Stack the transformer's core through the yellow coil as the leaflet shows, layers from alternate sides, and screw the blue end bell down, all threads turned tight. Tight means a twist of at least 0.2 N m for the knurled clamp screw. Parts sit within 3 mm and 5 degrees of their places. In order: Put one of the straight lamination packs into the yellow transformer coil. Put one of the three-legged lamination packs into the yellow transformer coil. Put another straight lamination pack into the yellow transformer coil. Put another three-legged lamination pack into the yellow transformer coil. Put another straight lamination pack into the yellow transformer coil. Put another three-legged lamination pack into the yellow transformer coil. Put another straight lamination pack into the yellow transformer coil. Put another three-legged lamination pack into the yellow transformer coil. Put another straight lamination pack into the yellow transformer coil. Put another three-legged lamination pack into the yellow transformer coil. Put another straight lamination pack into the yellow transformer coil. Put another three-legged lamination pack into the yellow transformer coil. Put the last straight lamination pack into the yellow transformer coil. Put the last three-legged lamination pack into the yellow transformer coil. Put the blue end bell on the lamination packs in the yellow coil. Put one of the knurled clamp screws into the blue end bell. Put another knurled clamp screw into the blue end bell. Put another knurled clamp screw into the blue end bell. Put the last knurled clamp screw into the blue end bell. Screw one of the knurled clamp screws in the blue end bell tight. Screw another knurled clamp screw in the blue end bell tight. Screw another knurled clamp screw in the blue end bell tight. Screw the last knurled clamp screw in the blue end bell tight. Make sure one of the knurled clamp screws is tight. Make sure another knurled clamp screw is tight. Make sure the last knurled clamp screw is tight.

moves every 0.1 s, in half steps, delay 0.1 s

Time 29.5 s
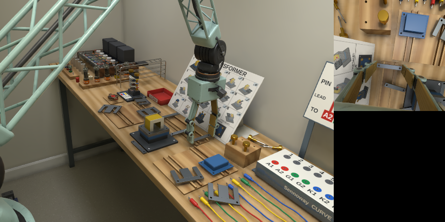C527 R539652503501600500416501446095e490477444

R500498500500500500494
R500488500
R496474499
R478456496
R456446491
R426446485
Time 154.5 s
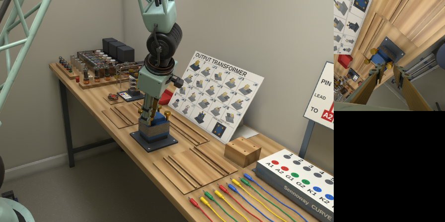C527 R487627491487591539457530415034e465444418

R500502500483488489500
R499502502482488491500
R499502502480486490500
R500502503480486490500
R500502503477484490500
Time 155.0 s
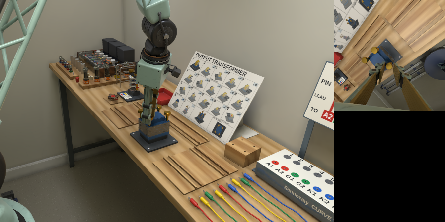C527 R487628492493598521472518406034e459445423

R502502501476482489500
R502502501477484490500
R500500500482488494496
R501500496490494497500
R503500490497498498500
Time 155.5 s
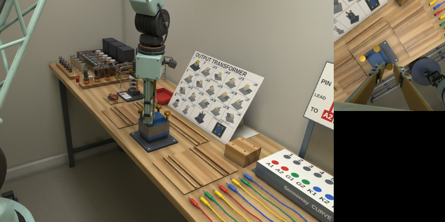C527 R487628492499600501486501401034e455448430

R518500486
R537500488
R534500499
R514500514
R484500520
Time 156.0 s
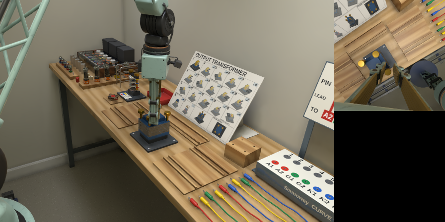C527 R492628491500600501487501401030e457448430

R460500515
R446500511
R447500509
R463500499
R484500485
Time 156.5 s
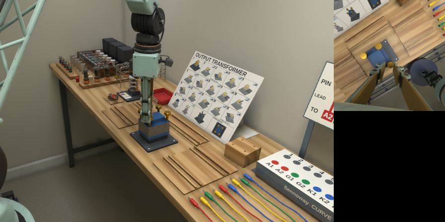C527 R484628494500600499487499401030e452448432

R514500478
R537500486
R534500489
hold
hold
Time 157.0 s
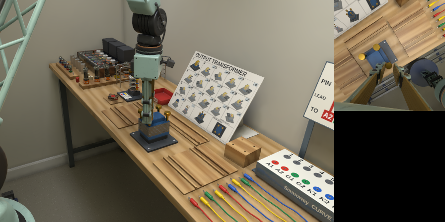C527 R487628492500600501488501401031e454447430

R501500493
R503500492
R520500490
R539500490
R536500500
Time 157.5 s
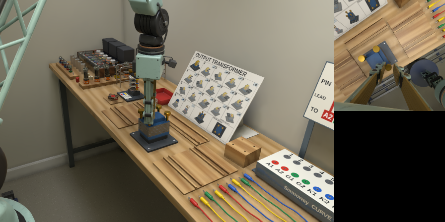C527 R487628492500600501488501401031e455447430

R513500513
R482500519
R460500515
R449500510
R447500509
